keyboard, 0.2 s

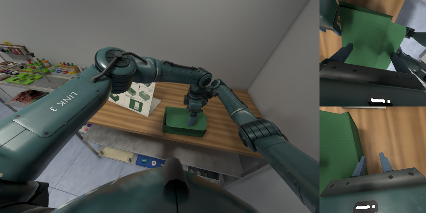R 188 487 514, -56 81 16, 20 -6 98, 39. L 154 415 370, -1 100 0, -15 0 -99, 110. Base. Head 6 44. Camera 554, 0 69 72, 100 0 0

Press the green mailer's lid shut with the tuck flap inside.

L> x1
